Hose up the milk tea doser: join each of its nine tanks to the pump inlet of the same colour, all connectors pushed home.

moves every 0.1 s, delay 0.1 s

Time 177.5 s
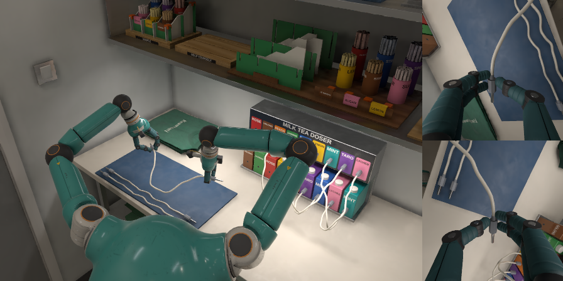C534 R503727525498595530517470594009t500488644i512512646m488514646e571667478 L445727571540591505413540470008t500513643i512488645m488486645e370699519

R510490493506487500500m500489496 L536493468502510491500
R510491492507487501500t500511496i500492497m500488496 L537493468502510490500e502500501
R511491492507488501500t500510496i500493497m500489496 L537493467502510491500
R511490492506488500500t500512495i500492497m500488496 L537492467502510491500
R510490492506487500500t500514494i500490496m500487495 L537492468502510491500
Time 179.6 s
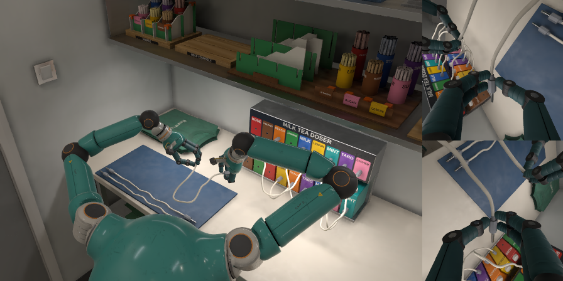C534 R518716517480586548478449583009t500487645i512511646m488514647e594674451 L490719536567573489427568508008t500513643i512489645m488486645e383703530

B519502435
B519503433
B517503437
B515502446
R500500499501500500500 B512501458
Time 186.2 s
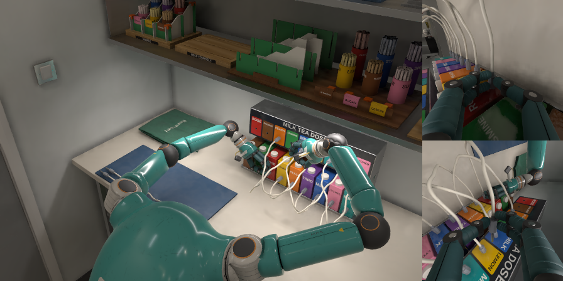C534 R582708532469567568461426555008t500488645i512512646m488514647e606686419 L561755566561564454455576547009t500513644i512488645m488487646e460727558

Re499498499 L485492496t500502501i500498501
L479487489t500498500
L476484483
L479486480
L485488481
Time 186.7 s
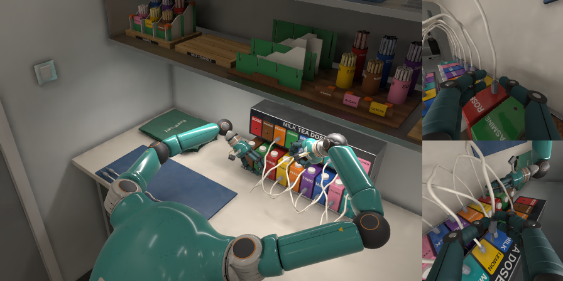C534 R582708532469567568461426555008t500488645i512512646m488514647e605685419 L552750562561564454455576547021t500520646i512482647m488482647e448726562

L490491484
L492493489
L496497494
hold
hold
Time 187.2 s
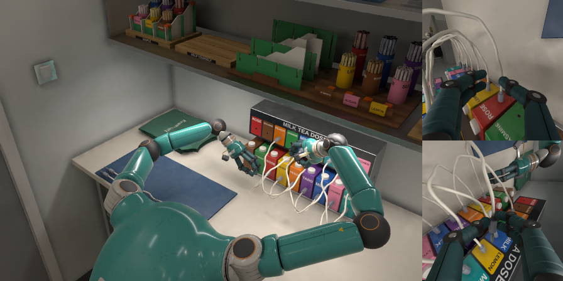C534 R582708532469567568461426555008t500488645i512512646m488514647e606685419 L547746554561564454455576547021t500519646i512482647m488482647e440725563

hold
B500500501
B498501509
B494502524
B490503540
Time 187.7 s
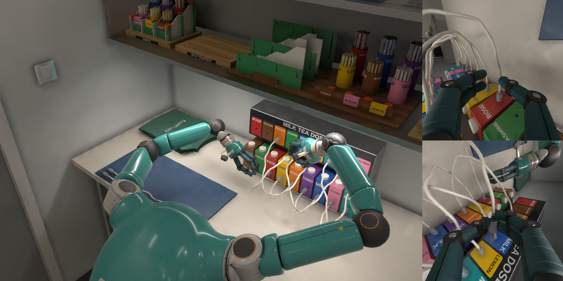C534 R580708533467567567460426554008t500488645i512512646m488514647e605685420 L545746555562564455454576546021t500519646i512482647m488482647e439725563

L498499500 B487504554
B485504562
B485505566
B485505565
B486504559
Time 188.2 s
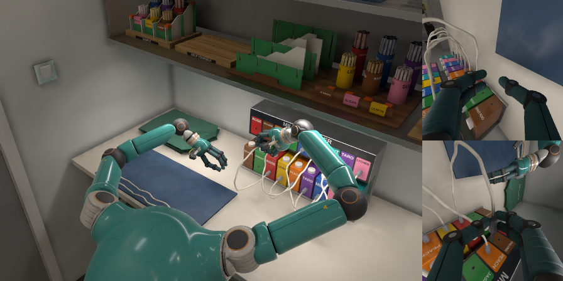C534 R549708550453567558449426544008t500488645i512512646m488514647e600685444 L509746564570564470445576535021t500519646i512482647m488482647e407725549

B489503548
B492502534
B496501517
hold
hold
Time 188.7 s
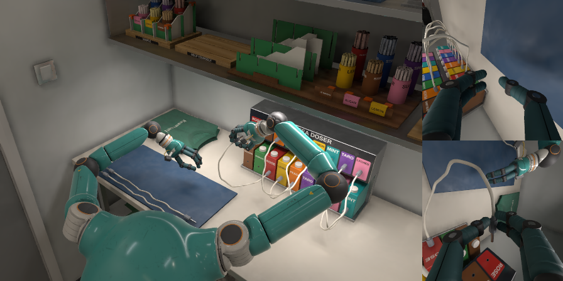C534 R528708556446567551444426537008t500488645i512512646m488514647e592685461 L488746565574564480441576527021t500519646i512482647m488482647e385725534

hold
hold
hold
hold
R501501501
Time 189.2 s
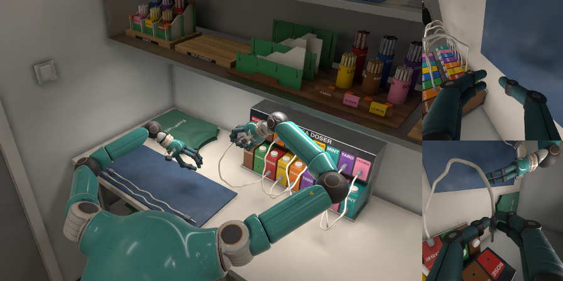C534 R529708556446567552444426537008t500488645i512512646m488514647e592685460 L488746565574564479441576527021t500519646i512482647m488482647e386725534

R503503507
R506506515
R510511524
R514514530
R516515534500499500500
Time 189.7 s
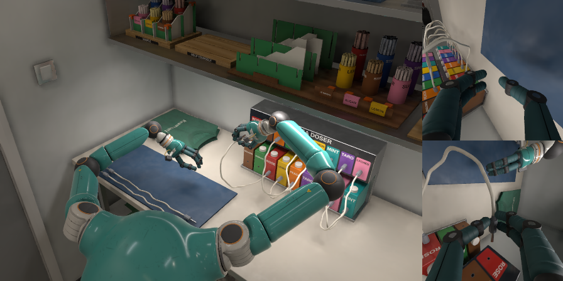C534 R532712564446567551444426537008t500488645i512512646m488514647e591687465 L488746565574564479441576527021t500519646i512482647m488482647e386725534

R517515536e489509525
R515512530e489506523
R513508522e491504517
R510504515m500488495
R507502509
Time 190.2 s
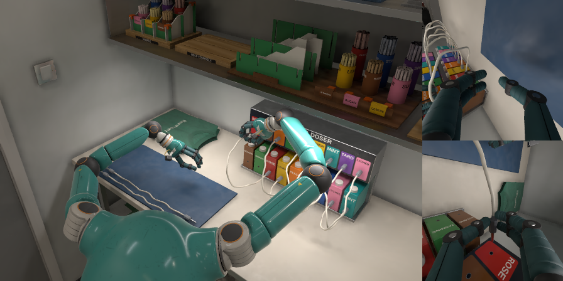C534 R541718580446567551443426537008t500488645i512512646m488514647e585691477 L488746565574564479441576527021t500519646i512482647m488482647e386725534

R504500505
R502500503
R501500501
hold
hold
hold
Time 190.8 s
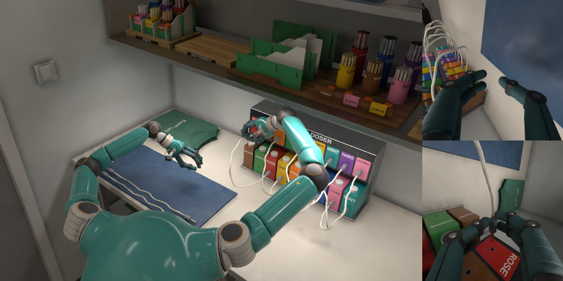C534 R542718582446567551443426537008t500488645i512512646m488514647e584692479 L488746565574564479441576527021t500519646i512482647m488482647e386725534

R502500502t500517492i500487495m500483493
R504500504501501500500t500523488i500483492m500479490
R504500505i500482492m500478490
R504500505501502499500
R504500505
R504500505
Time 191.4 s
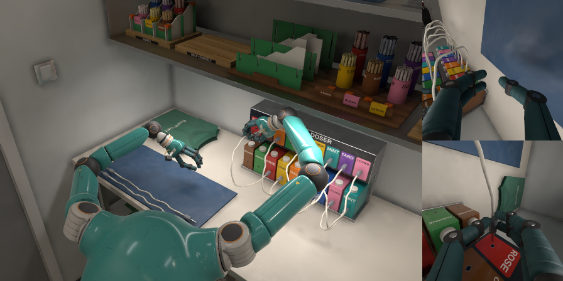C534 R544718584447567553444426537007t500489644i512511646m488513647e583692480 L488746565574564479441576527021t500519646i512482647m488482647e386725534

R504500505
R504500505
R503500504
R503500503
hold
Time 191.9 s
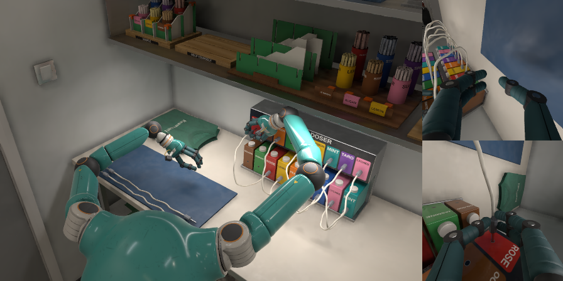C534 R546718587447567553443426537007t500489644i512511646m488514647e582693482 L488746565574564479441576527021t500519646i512482647m488482647e386725534

hold
hold
R504500505t500526485i500479490m500475488
R509500510t500529482i500477488m500473486
R511502511501501500500m500472486
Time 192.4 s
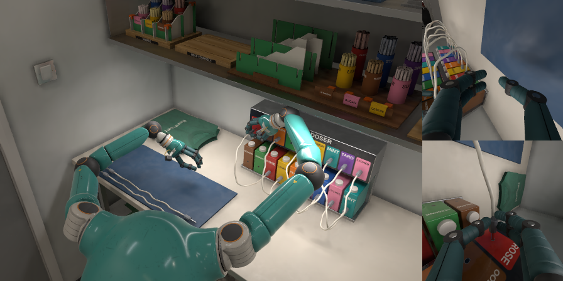C534 R547718588448567553443426537007t500489644i512511646m488513647e581693483 L488746565574564479441576527021t500519646i512482647m488482647e386725534

R516503511502503499500t500532478i500473485m500469483
R516502512t500535474i500470482m500466480
R518502514t500538471i500467480m500463478
R514505513t500532476i500471482m500467480
R508505508
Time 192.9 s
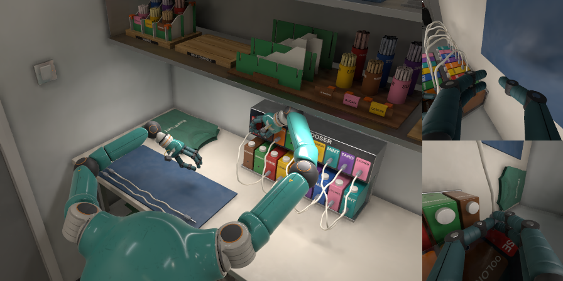C534 R551718592448566554444426536000t500494641i512509645m488511646e578694488 L488745564574564479441576527021t500519646i512482647m488482647e386725534

R501504503500501500500t500532475i500470481m500466479
R495503499499500500500
R494503499
hold
hold
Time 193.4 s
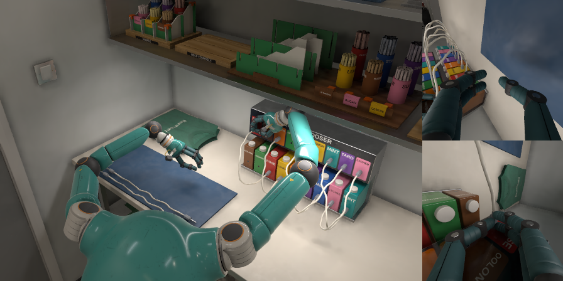C534 R552717592448566554444426537000t500495641i512509645m488511646e578694487 L489746565574564479441576527021t500519646i512482647m488482647e386725534

hold
R497502499t500531476
R499501499500500500500t500522485i500479488m500475486
R499502500t500501500i500496498m500493496
Rt500476511i500517506m500516505
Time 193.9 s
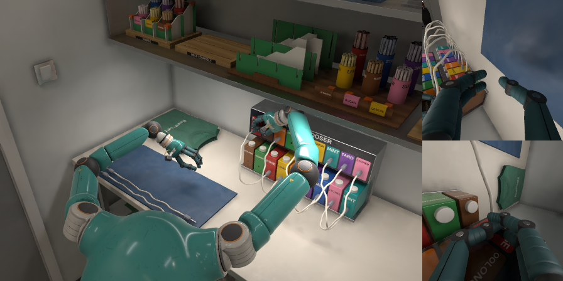C534 R552717592448566555445426537000t500507634i512499640m488500641e578694487 L488746565574564479441576527021t500519646i512482647m488482647e386725534

Rt500475511i500518506m500518506
R498500500 L499500501
R492498494i500510503m500515505e505494492 L494500501500498501500
R485496485m500515505 L488499502499496503500
R478489477m500515504 L482497503498493505500
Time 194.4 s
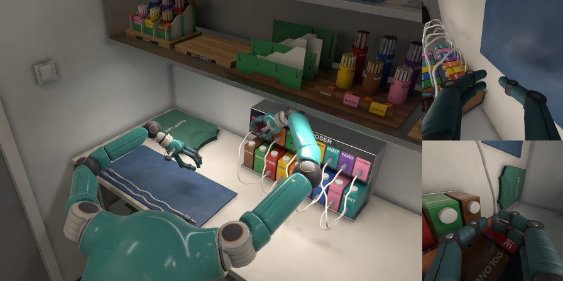C534 R551717590448566555445426537016t500482645i512517647m488513645e580693485 L487746565573565481440576526021t500519646i512482647m488482647e385725534

R476481472m500504501 L477496503498491506500
R471479467498501500500m500499500 L474496504498491507500
R467482464496504500500m500497499e508481476 L472497504498490508500
R465488463494508500500e505480478 L472496504498489508500
R465494461492511500500e503482480 L472496505498489508500
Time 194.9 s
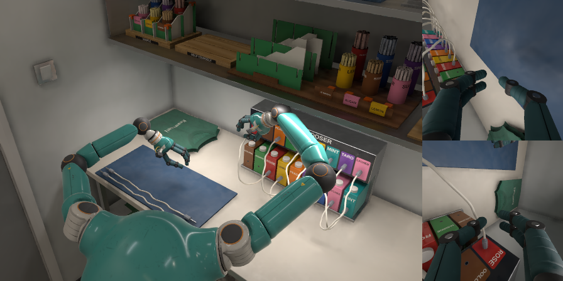C534 R535708572451568555446427543021t500481646i512518647m488519647e586686472 L473744567567574491427568511021t500519646i512482647m488482647e375719531

R465498461491513500500m500499500 L472496505497490508500
R464501461491514500500 L472496505497490508500
R466504464491514500500 L472497505498489508500
R469505467490515500500 L472497504498489508500e488485493
R472506470490516500500 L473496504498490508500e488485492
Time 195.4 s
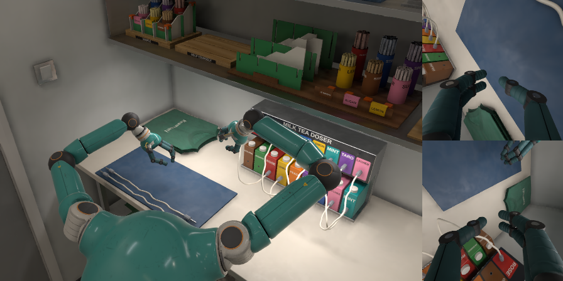C534 R517708551466577554460436565020t500481646i512518647m488518647e586677465 L457742570556583500417556492021t500519646i512482647m488482647e367713527

R474508473490516500500 L472496505498490508500
R477509477490516500500 L473496505497489508500
R479510479490516500500e484490515 L472497505497489508500
R480511480490516500500 L472497505498490508500
R481512482490515500500 L472496505498490508500
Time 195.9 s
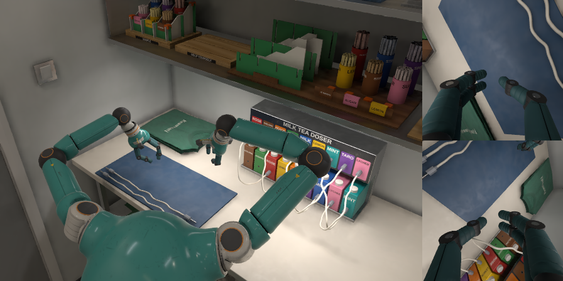C534 R504713537482587547482450585020t500481646i512518647m488518647e579669469 L441740573542590506414542472021t500519646i512482647m488482647e361706523

R482511483491515500500e482495519 L473496505498489508500
R483511484491516500500 L472497505498489508500
R484513486490516500500 L473497505498490508500
R485513486490515500500 L473497505497489508500
R485513486490515500500 L473496505497489508500
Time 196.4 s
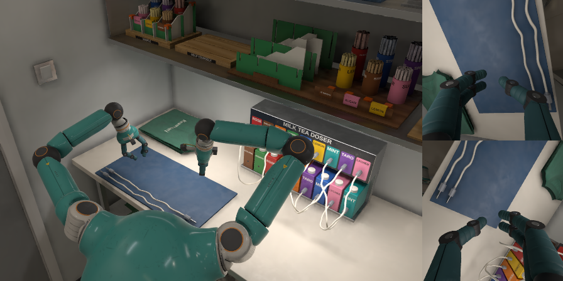C534 R495720528495594534509467594020t500481646i512518647m488518647e568665479 L425738576527596509416528454021t500519646i512482647m488482647e358702520

R486513487491516500500 L472496505498490508500
R486513488491516499500e481500515 L472497505498490508500
R486513487490515499500e482506518 L472497506498489508500e499493497
R486513488490515500500 L473498506498489508500
R486513488491516500500 L473499505498489508500
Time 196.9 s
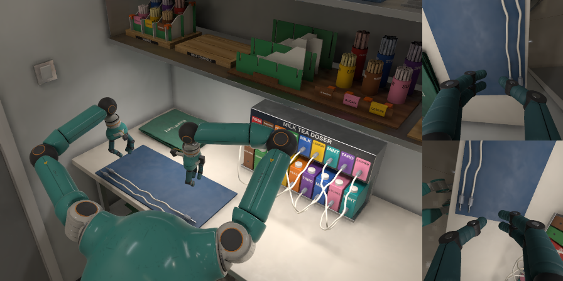C534 R487727520504599516537484592020t500481646i512518647m488518647e557665487 L409736579510599509424513436021t500519646i512482647m488482647e357699518

R487516487491516500500 L472504505498489508500
R487520487491515500500 L473510505498490507500
R488530489492513500500 L481522504498493506500
R490539492493510500500 L488531503499495504500
R495538496496506500500 L495529502
